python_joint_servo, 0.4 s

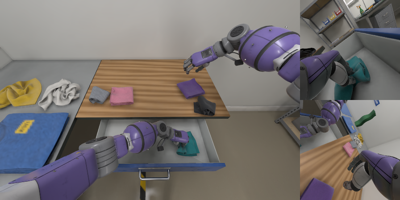R joints 98 37 -84 48 125 -66 -108, 639 -219 1006, 41 7 -91, -16 99 0, 35, tips 15 22 124, 21 72 125, 4 72 125, -12 72 122. L joints 54 -4 -77 42 99 -32 -81, 375 -182 690, 0 -22 -98, 0 98 -22, 4, tips 15 -31 126, 22 -50 126, 6 -51 125, -13 -46 121. Torso joints 491. Base. Head 0 50. Camera 129 1 1379, 64 0 -76, 0 -100 0
right.servo_j([1.713, 0.649, -1.474, 0.835, 2.188, -1.146, -1.888])
right.gripper.move(0.035)
right.move_thumb(0.015, 0.022, 0.124)
right.move_index(0.021, 0.072, 0.125)
right.move_middle(0.004, 0.072, 0.125)
right.move_ring(-0.012, 0.072, 0.122)
left.servo_j([0.943, -0.065, -1.350, 0.731, 1.727, -0.566, -1.413])
left.gripper.move(0.004)
left.move_thumb(0.015, -0.031, 0.126)
left.move_index(0.022, -0.050, 0.126)
left.move_middle(0.006, -0.051, 0.125)
left.move_ring(-0.013, -0.046, 0.121)
torso.move(0.491)
base.move(0.000, 0.000, 0.000)
head.move(-0.001, 0.871)

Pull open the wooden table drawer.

right.servo_j([1.715, 0.650, -1.474, 0.835, 2.188, -1.147, -1.887])
right.gripper.move(0.036)
right.move_thumb(0.015, 0.021, 0.124)
left.servo_j([0.978, -0.004, -1.431, 0.847, 1.713, -0.535, -1.291])
left.gripper.move(0.000)
left.move_thumb(0.019, -0.067, 0.111)
left.move_index(0.019, -0.031, 0.117)
left.move_middle(0.005, -0.041, 0.120)
left.move_ring(-0.013, -0.047, 0.122)
head.move(-0.002, 0.868)
